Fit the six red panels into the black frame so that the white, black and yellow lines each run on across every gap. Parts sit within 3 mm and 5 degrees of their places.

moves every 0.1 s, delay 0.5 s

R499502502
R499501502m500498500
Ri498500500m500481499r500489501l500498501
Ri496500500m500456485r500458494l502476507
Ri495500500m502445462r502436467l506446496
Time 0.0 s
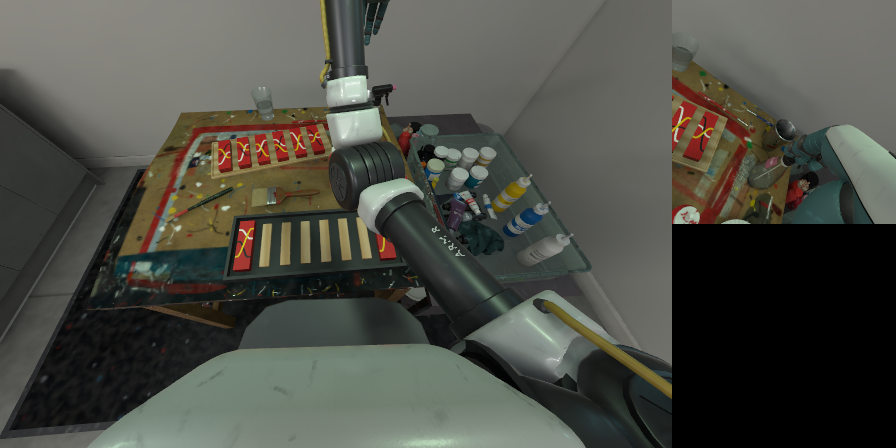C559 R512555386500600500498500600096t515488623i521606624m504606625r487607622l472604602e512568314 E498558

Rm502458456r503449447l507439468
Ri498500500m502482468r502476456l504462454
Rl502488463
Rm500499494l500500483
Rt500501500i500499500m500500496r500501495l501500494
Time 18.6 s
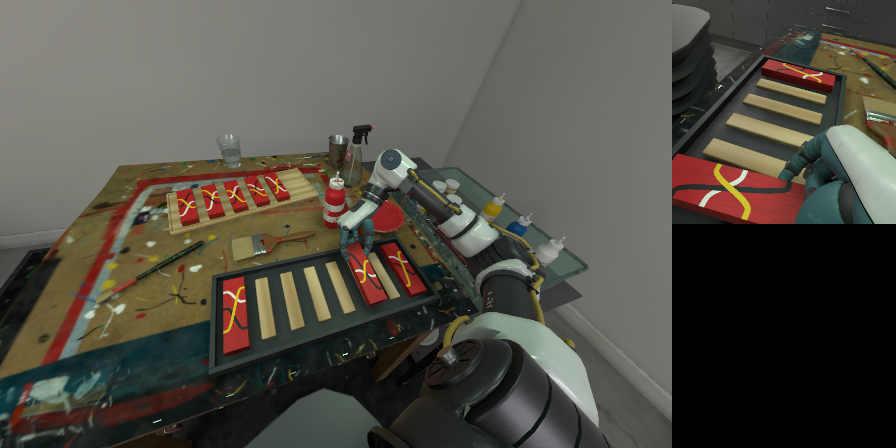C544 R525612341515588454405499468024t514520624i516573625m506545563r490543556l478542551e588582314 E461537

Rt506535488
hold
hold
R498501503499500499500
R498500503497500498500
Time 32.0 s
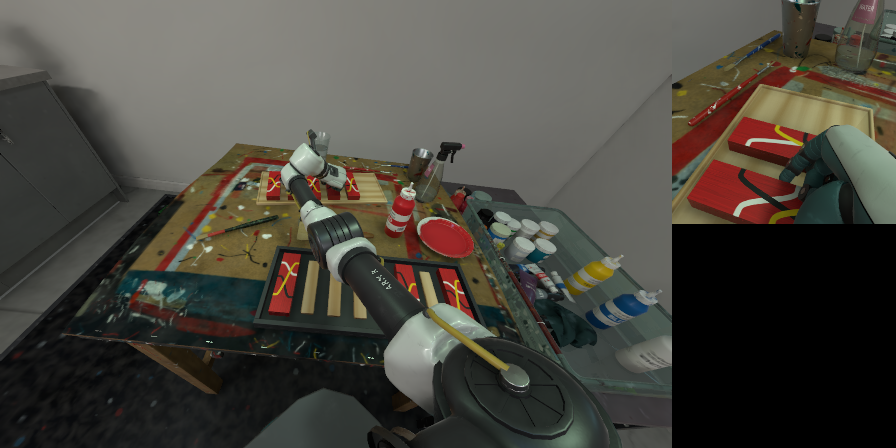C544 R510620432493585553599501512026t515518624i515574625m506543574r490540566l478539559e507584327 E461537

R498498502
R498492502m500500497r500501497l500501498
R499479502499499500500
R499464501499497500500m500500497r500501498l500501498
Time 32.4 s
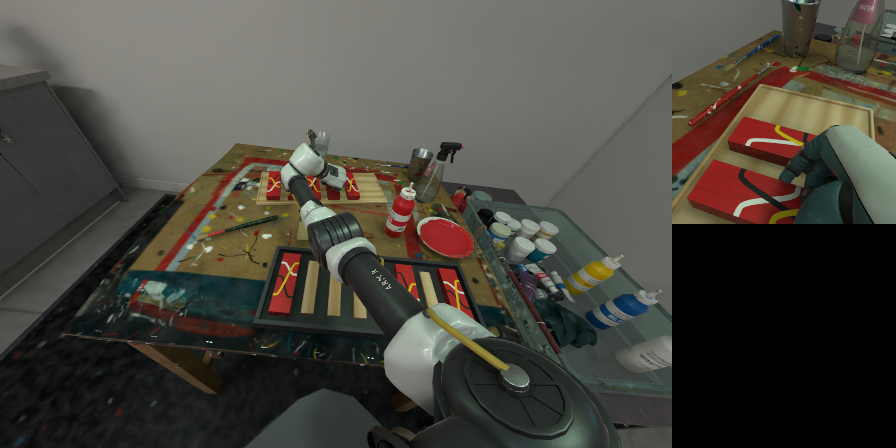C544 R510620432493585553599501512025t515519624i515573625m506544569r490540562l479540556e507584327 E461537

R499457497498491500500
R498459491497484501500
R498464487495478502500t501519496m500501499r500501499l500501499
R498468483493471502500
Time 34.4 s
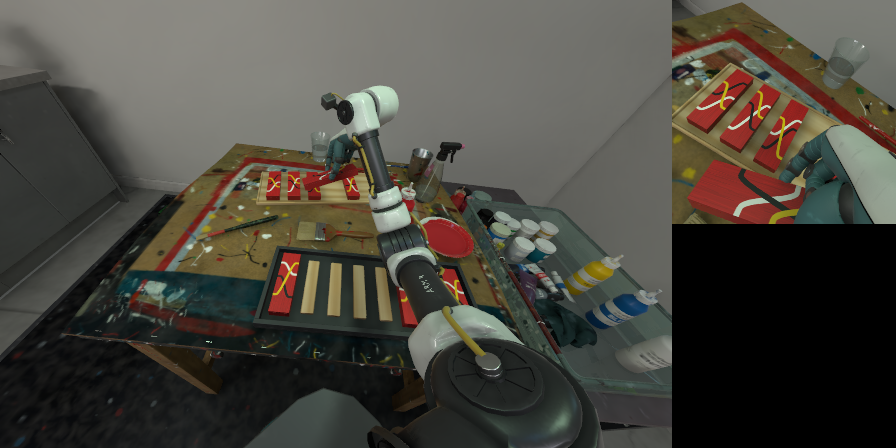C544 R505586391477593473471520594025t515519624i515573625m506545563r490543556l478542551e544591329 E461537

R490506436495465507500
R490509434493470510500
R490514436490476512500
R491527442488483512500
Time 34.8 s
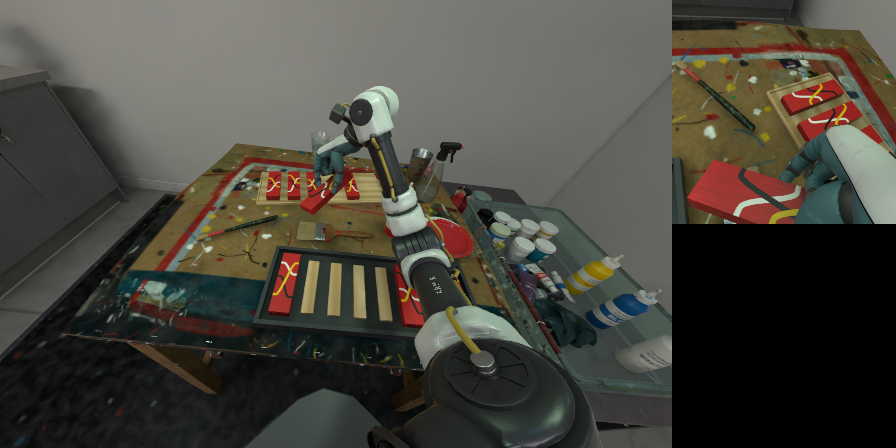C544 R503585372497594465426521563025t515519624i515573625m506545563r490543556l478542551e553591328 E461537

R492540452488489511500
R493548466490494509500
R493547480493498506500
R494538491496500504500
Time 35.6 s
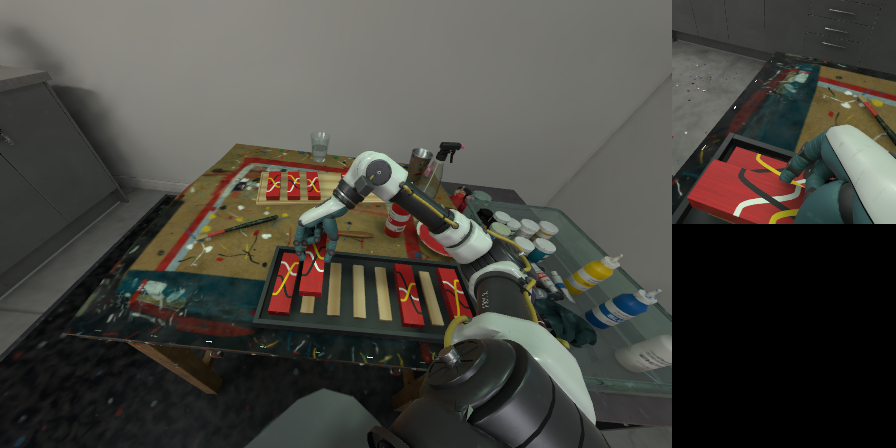C544 R498605326500586448400503505025t515519624i515573625m506545563r490543556l478542551e587585313 E461537

hold
hold
hold
R495501502
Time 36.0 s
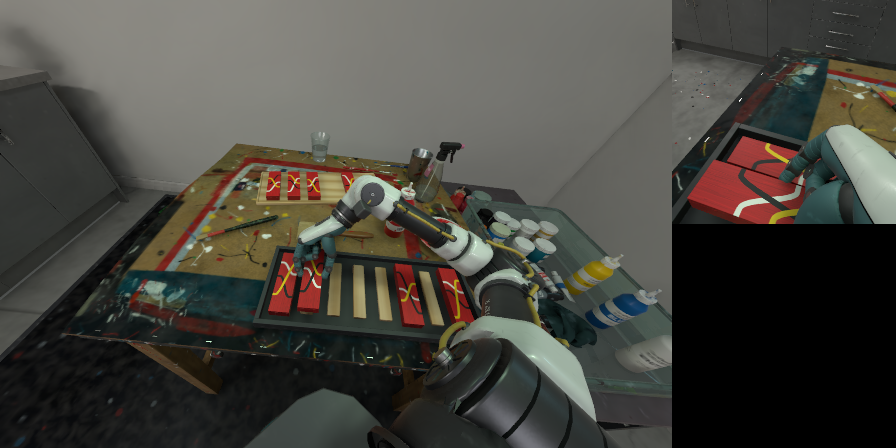C544 R498612325498585447400501505025t515519624i515573625m506545563r490543556l478542551e588587311 E461537

hold
R495501502
hold
hold
hold
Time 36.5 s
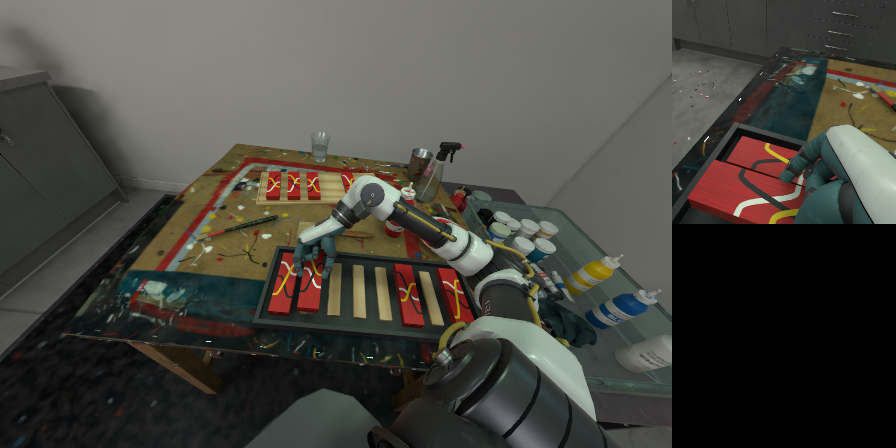C544 R498612325498585447400501506025t515519624i515573625m506545563r490543556l478542551e589587311 E461537

R496504501499500500500
R496507501499500501500
R496510501
R497511501
R496510501
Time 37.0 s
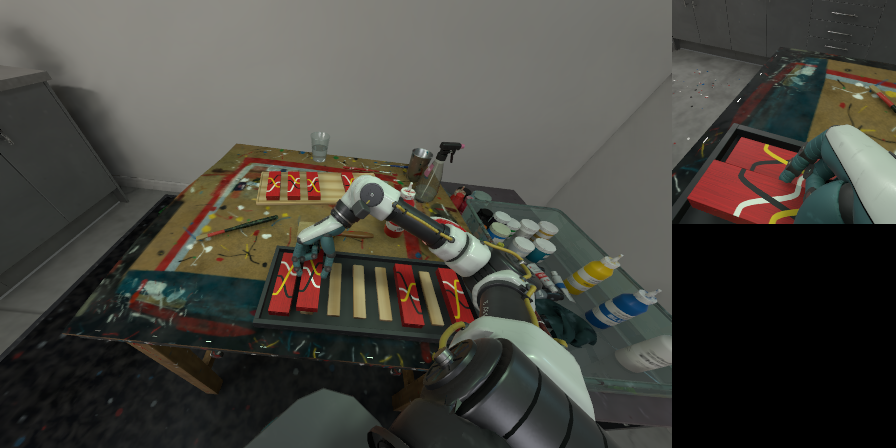C544 R497612325498585447400501506025t515519624i515573625m506545563r490543556l478542551e588588311 E461537

R497510502
R497510502
R497509502
R496508501
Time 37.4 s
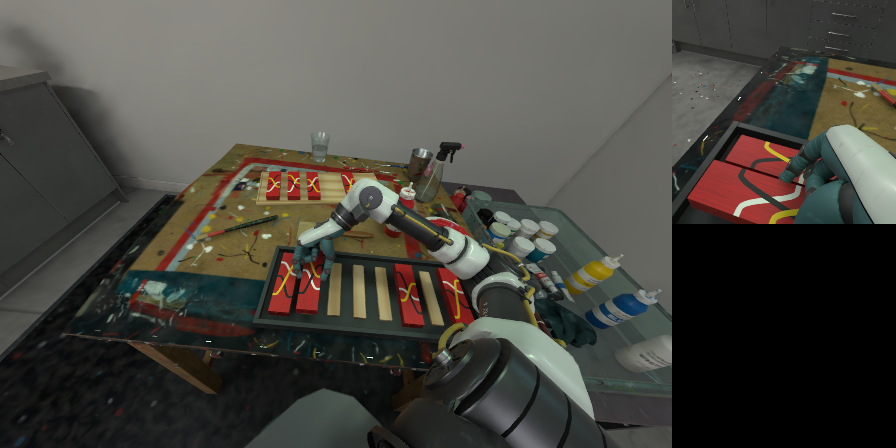C544 R497614325497584446400500506025t515519624i515573625m506545563r490543556l478542551e588589310 E461537

R496507501
R497505502
R497503502
hold
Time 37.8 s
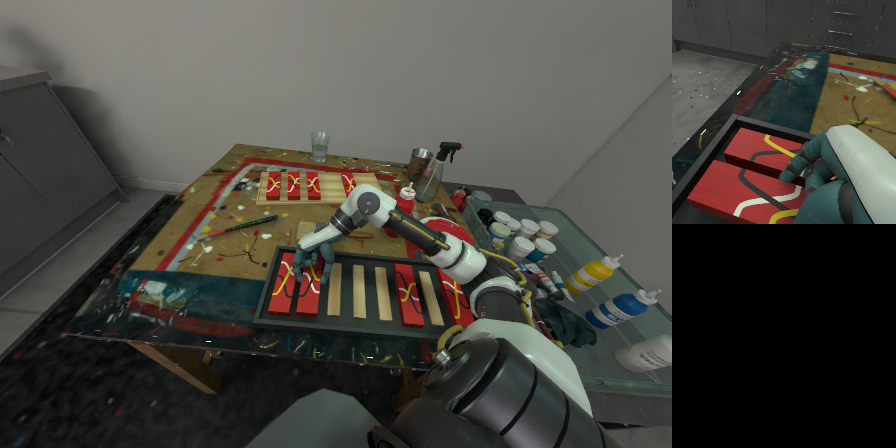C544 R497618325497584446400500506025t515519624i515573625m506545563r490543556l478542551e587591309 E461537

hold
R497502501499500500500t500510498i501490498
Rt500501500i500500501
Rt500498500i500502500
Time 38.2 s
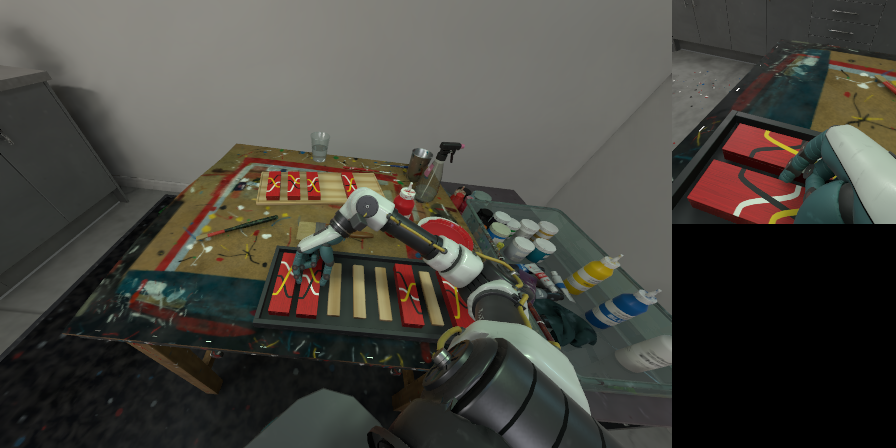C544 R497619325497584446400500506025t515519624i515573625m506545563r490543556l478542551e587594308 E461537

Rt500497500i500502500
hold
Ri500501500
hold
Ri500502500
hold
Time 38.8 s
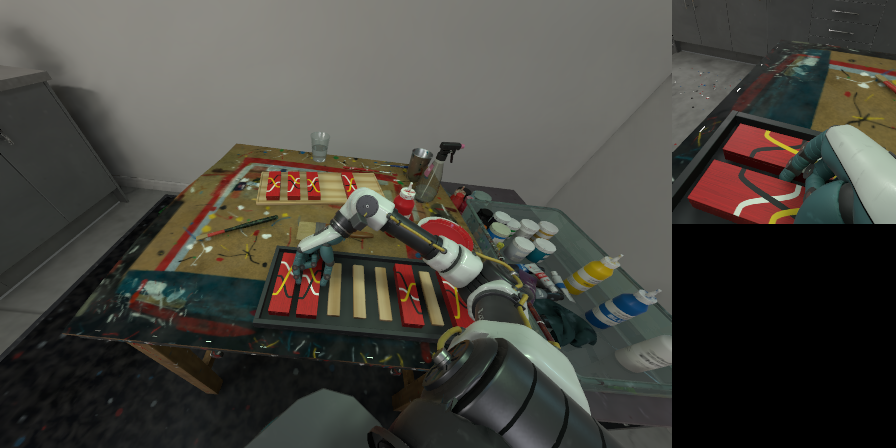C544 R497619325497584446400500506028t515517624i515575626m506545563r490543556l478542551e587594308 E461537

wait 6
R497496501
R497488503501500500500
R499475510503500500500t500501500m500499503r500499502l500499501
R502468520506499500500t500496500i500505500m500500506r500497503l501498505
R506472537511498500500m500498507r500498506l500499503
R509482552516498499500m500500506r500499504l501499505
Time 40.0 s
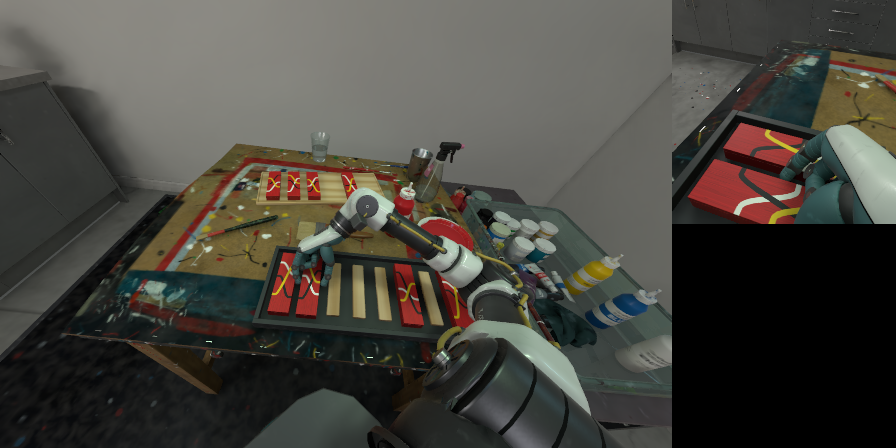C544 R497619325497584446400500506030t515516624i515577626m506545563r490543556l478542551e587594308 E461537

R509492562519497499500i500501500m500500505r500500503l501499504
R508497564520497499500r500500502
R505500565520497500500m500500502r500500502l500499502
R503501565521497500500m500500501r500500502l500500502
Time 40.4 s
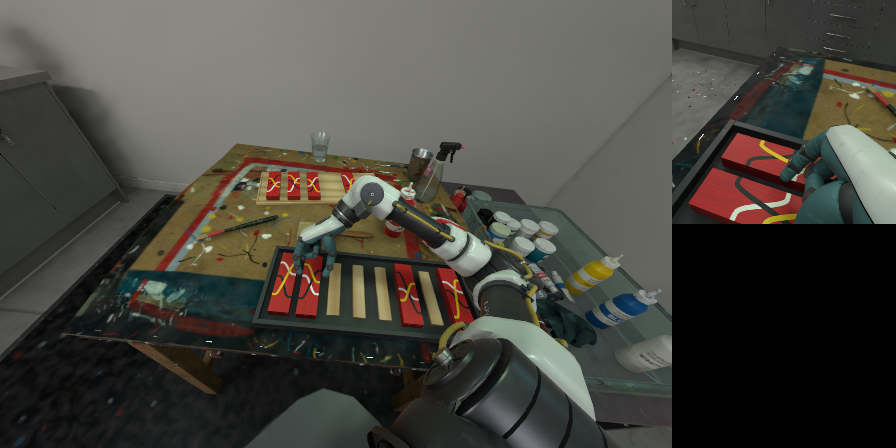C544 R498611328497586449400500505031t515515624i515578626m506544566r490541558l478541553e588586312 E461537

R500501565521496500500m500500501r500500502
R497501566521496500500r500500502
R494502566522497500500
R492502565522497500500
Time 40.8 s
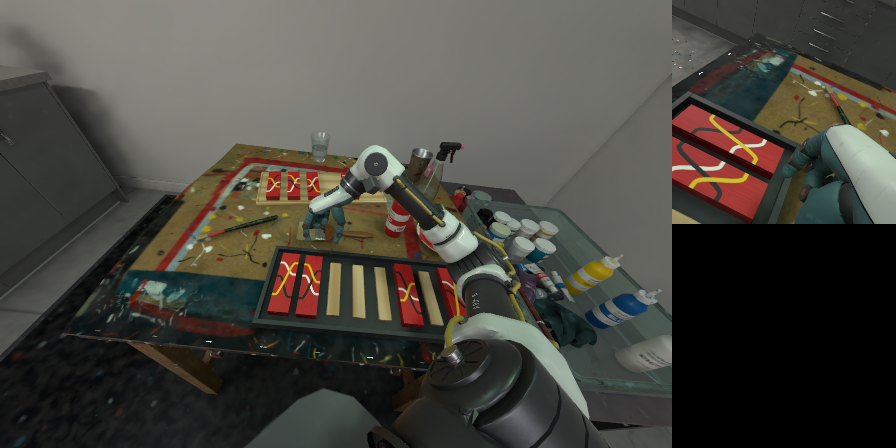C544 R503606350499596471400499502036t515512624i515582626m506544573r490540562l479539558e580590316 E461537

R489502564522497500500
R486502564522497501500
R482504564522497501500
R480505562521497501500
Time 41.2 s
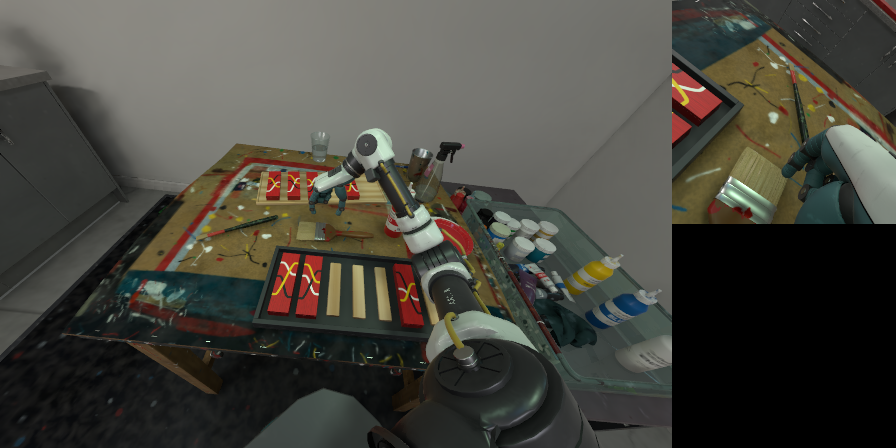C544 R504606376499600497400499497036t515512624i515582626m506544574r490540565l479539560e562596322 E461537

R480509555519498501500
R482512547516498501500
R487512533512499501500
R492510521
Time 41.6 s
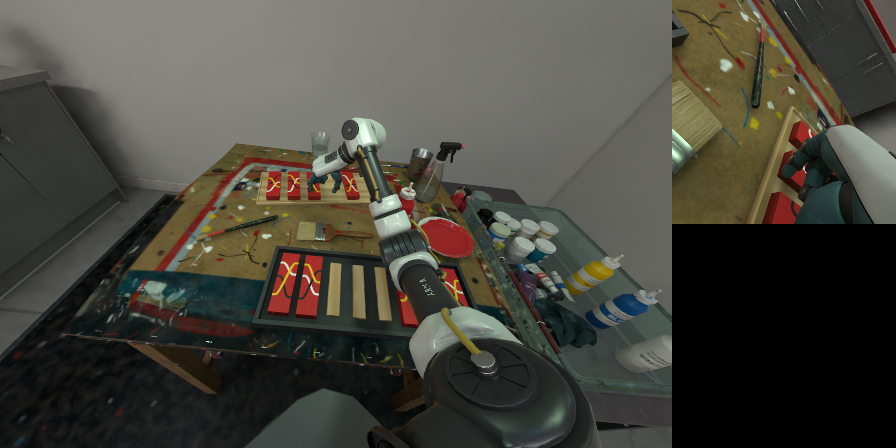C544 R501606402497597525400499492036t515512624i515582626m506544574r490540566l479539560e544593328 E461537

R495507511504500500500
hold
hold
R499502502
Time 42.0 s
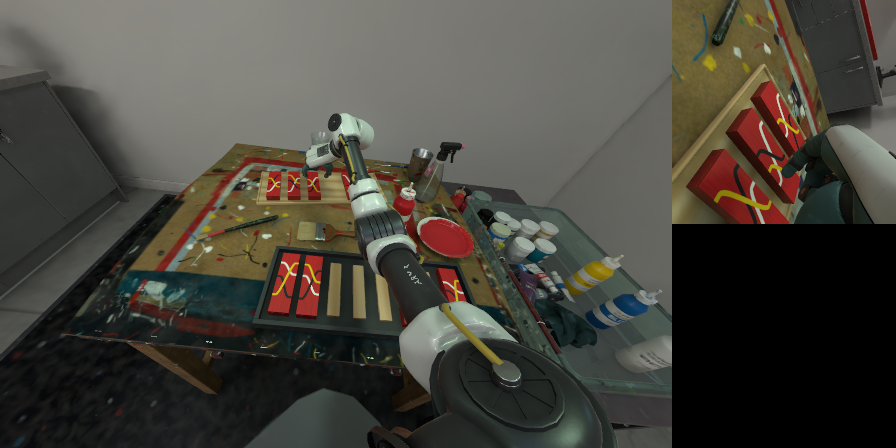C544 R494608424494588547401500488036t515512624i515582626m506544574r490540566l479539560e530583333 E461537

hold
hold
R499507503
R499513503499500500500
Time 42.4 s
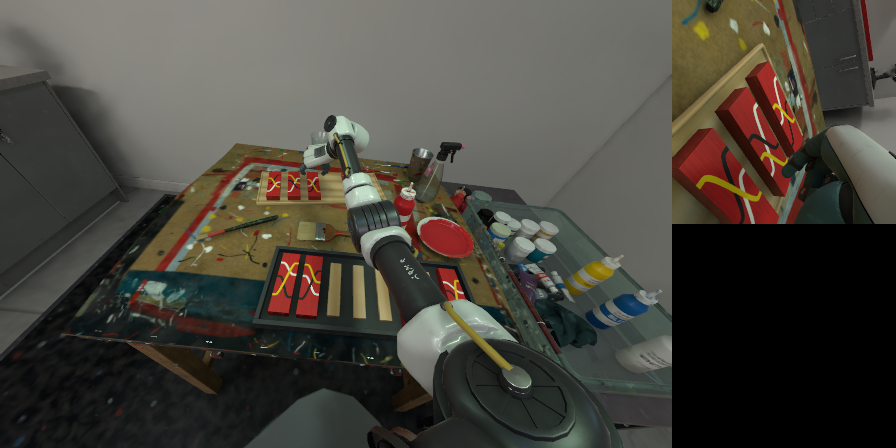C544 R492610429493585553401500488036t515512624i515582626m506544574r490540566l479539560e527580334 E461537

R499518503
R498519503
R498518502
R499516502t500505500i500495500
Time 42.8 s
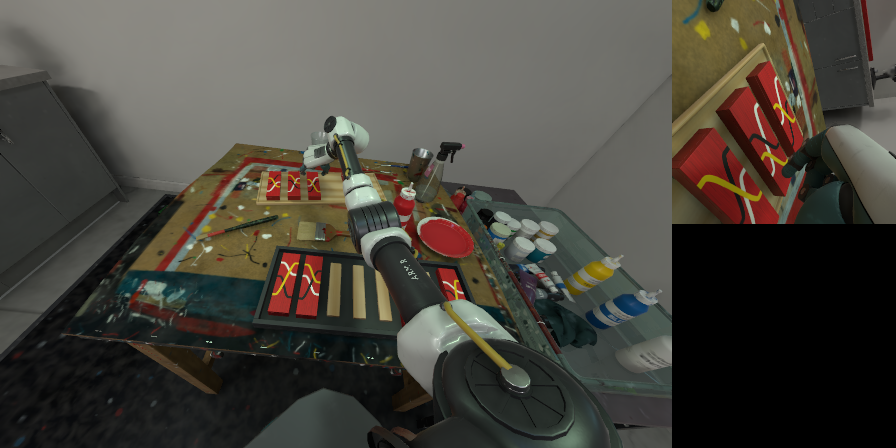C544 R492610429493584553401500488036t515512624i515582626m506544574r490540566l479539560e527580333 E461537

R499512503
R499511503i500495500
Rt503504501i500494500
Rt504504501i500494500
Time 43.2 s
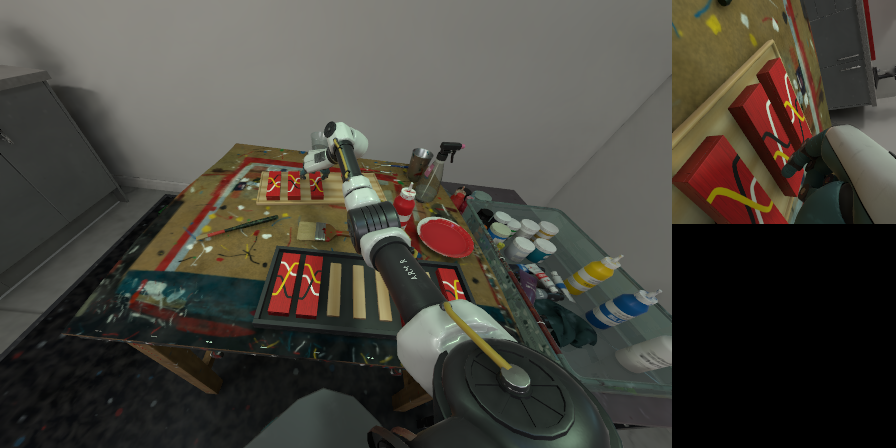C544 R492615429493585552401500488036t515512624i515582626m506544574r490540566l479539560e526581333 E461537

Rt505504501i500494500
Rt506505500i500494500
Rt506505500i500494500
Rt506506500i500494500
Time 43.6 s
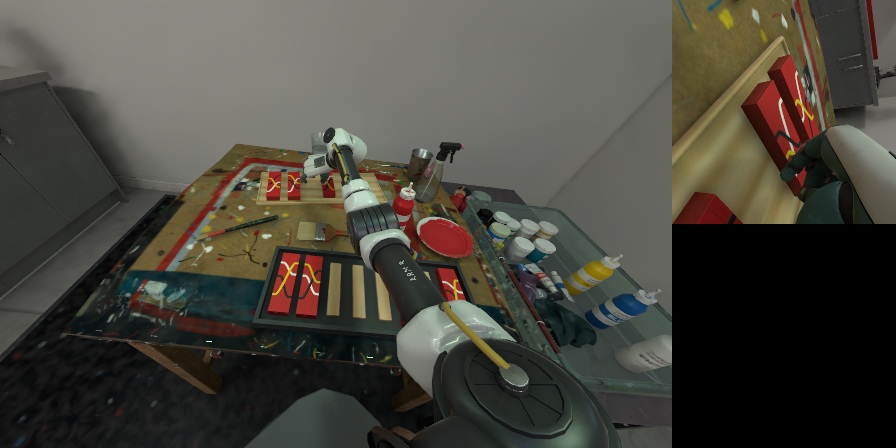C544 R492619430494584553401500488031t511514624i515577626m506544574r490540566l479539560e526581334 E461537

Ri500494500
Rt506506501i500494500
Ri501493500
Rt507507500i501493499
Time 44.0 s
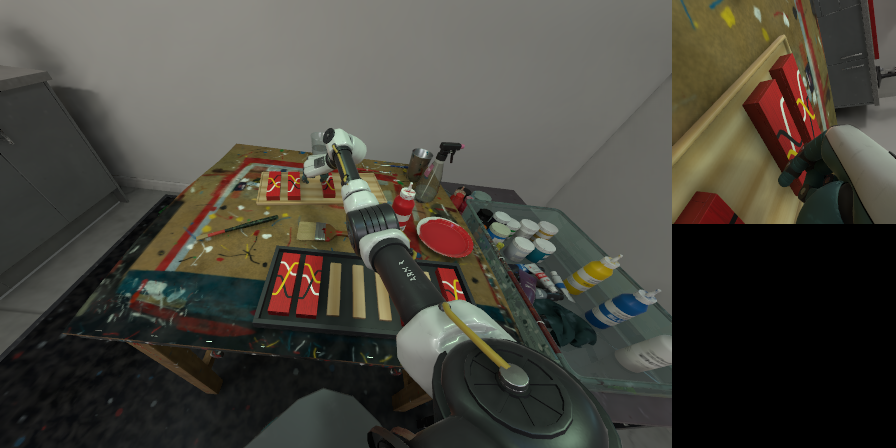C544 R492619430494584553401501488026t508517624i515571626m506544574r490540566l479539560e526581333 E461537

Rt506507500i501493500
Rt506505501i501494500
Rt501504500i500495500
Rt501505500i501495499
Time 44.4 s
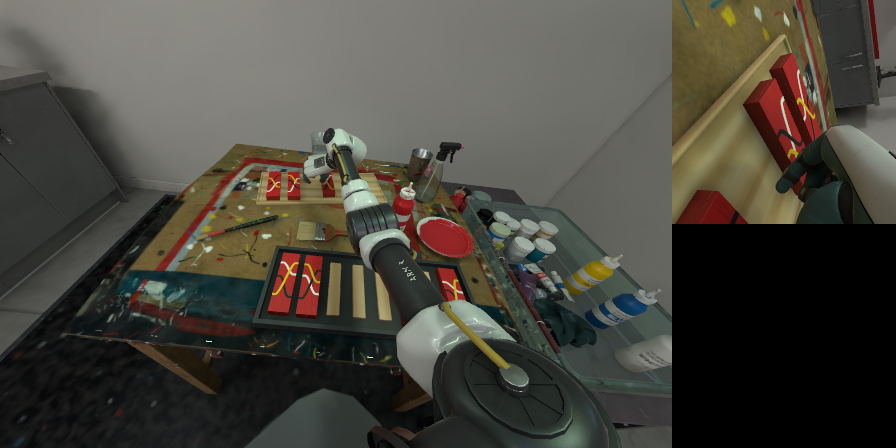C544 R493619430494584553401501488020t508519624i515563626m506544574r490540566l479539560e526581333 E461537

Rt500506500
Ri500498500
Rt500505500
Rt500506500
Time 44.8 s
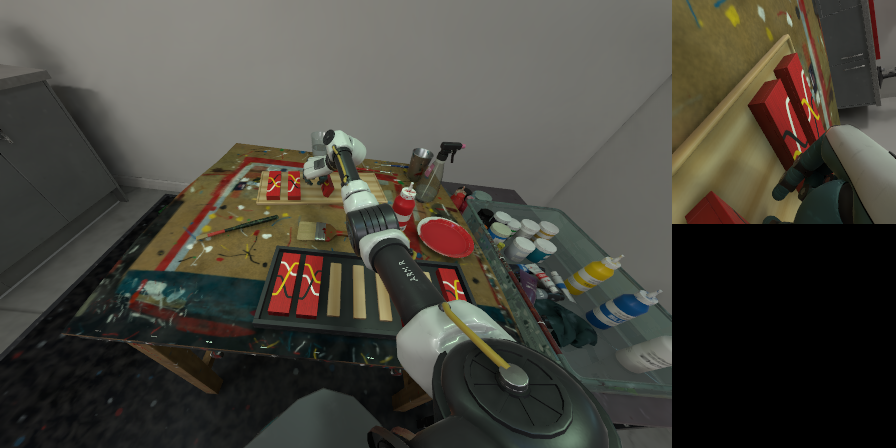C544 R493621429494585552401500488007t514528624i516555626m506544574r490540566l479539560e526581333 E461537

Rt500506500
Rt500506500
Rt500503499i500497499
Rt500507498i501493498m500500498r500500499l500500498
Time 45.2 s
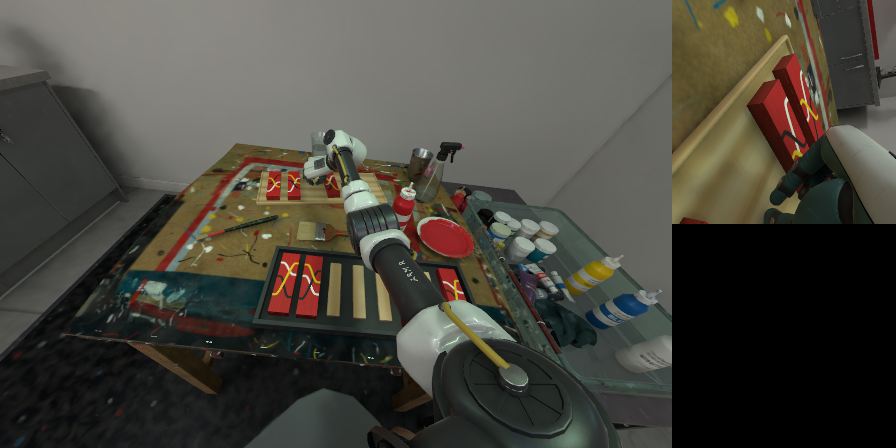C544 R492620429493585552401500488000t515534625i517551625m506544574r490540566l479539560e526582333 E461537

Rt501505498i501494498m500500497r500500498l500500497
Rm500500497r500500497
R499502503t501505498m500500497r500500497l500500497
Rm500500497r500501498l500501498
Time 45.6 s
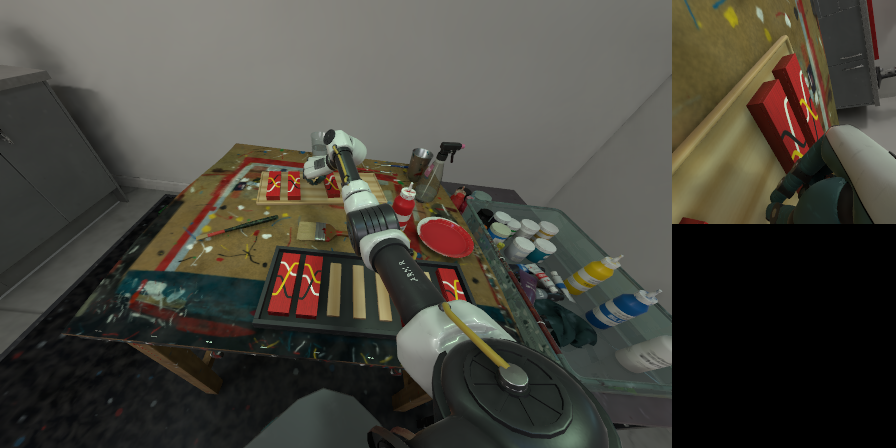C544 R492620429493585552401500488000t515539625i517552626m506544574r490540566l479539560e526582333 E461537

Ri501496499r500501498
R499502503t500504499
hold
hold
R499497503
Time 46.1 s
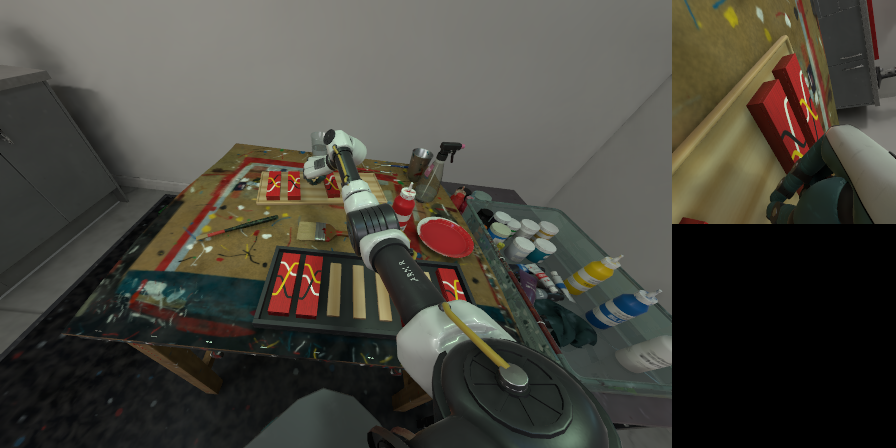C544 R493620429493585552401500488000t515539625i517551625m506544571r490540563l478539557e526582333 E461537

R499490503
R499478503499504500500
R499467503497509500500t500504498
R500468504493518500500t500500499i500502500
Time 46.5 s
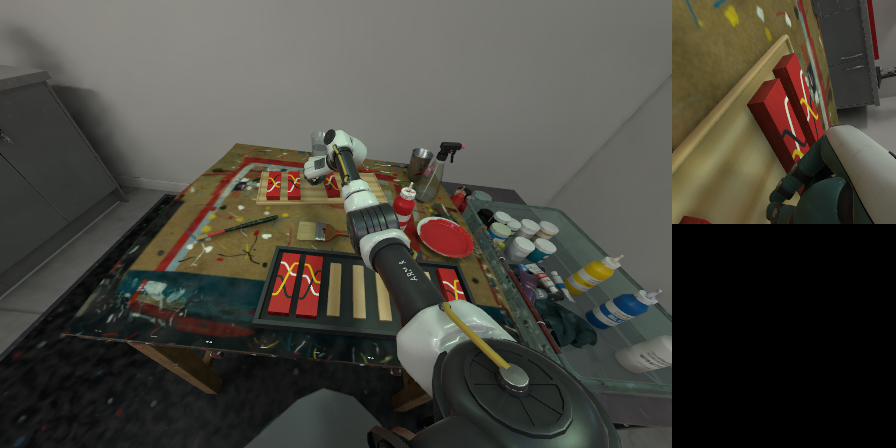C544 R493620429493585552401500488000t515539625i517550625m506544569r490541561l478540555e526581333 E461537

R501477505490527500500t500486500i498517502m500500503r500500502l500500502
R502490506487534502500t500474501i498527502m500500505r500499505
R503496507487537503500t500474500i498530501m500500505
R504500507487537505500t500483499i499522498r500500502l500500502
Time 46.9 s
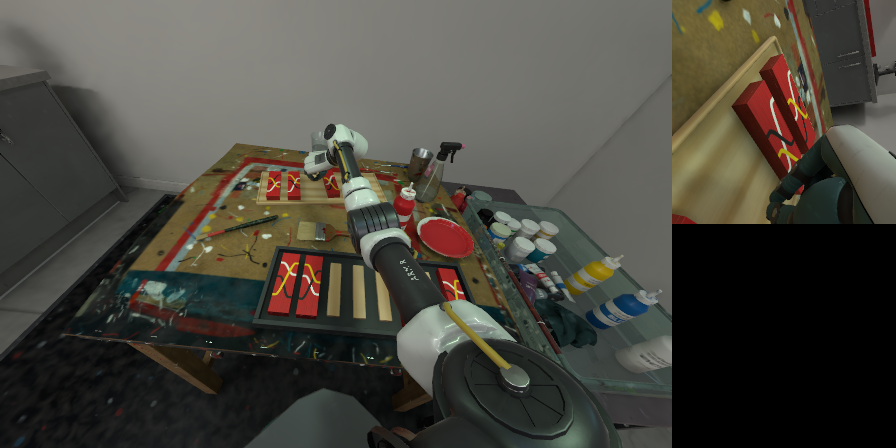C544 R493614430495585552400500491000t515539625i517550625m506544569r490541561l478540555e527581333 E461537

R504501507488537506500i499510498r500500501l501499502
R505500507489538508500t500498500l501499502
R505501507490537509500i500500499
R506501507492537510500t500501500i500499499
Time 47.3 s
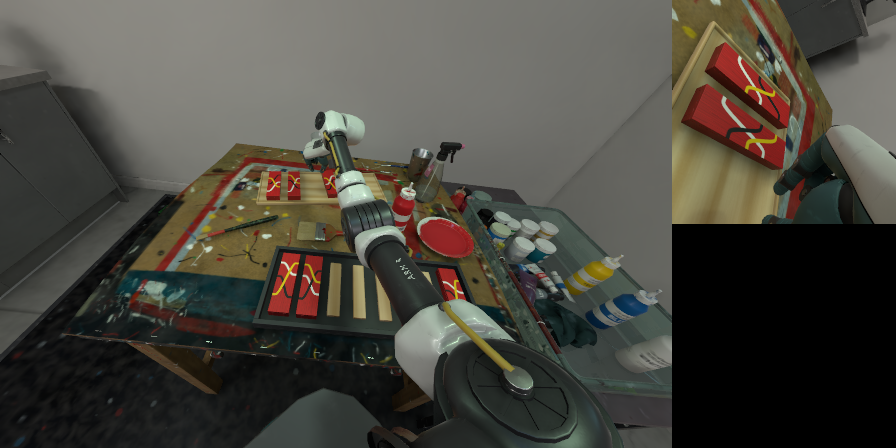C544 R495606430510592538404499528019t515522625i516568628m506543572r491540564l478540557e523579333 E461537

R506501506493537511500
R506501506495537512500
R506501506496537512500
R507502505497537513500
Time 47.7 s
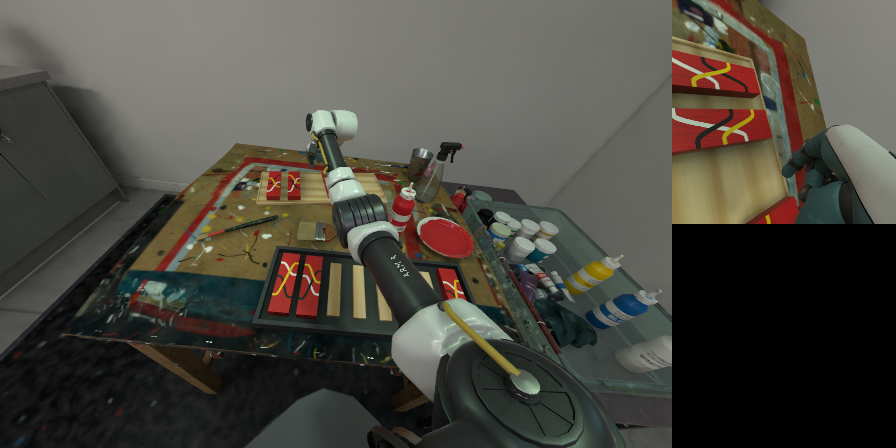C544 R498606431515598515430499571038t515510624i515582626m506544574r491540566l479539559e518576333 E461537

R506502504499537513500
R507502503501537513500
R506501503502537513500
R507502502504537513500
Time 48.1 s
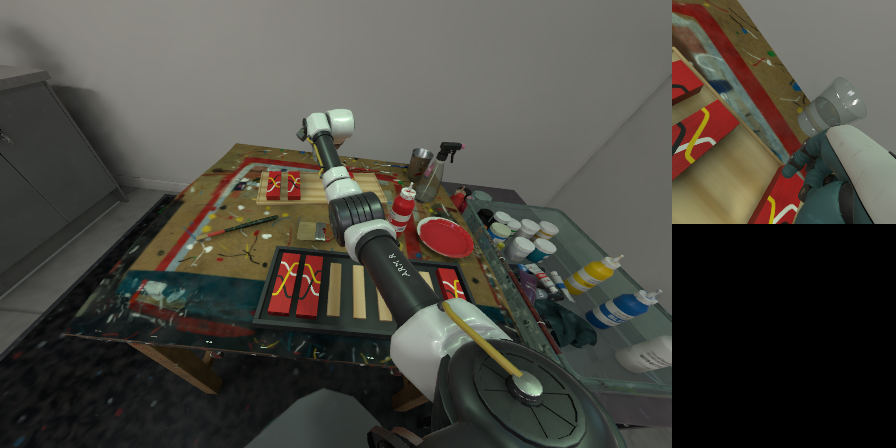C544 R500606432503600502474499596036t515512624i515581625m506544574r491540566l479539559e517575333 E461537

R506501502506537512500
R506503501507537511500
R505502502508537510500
R504503501509536509500
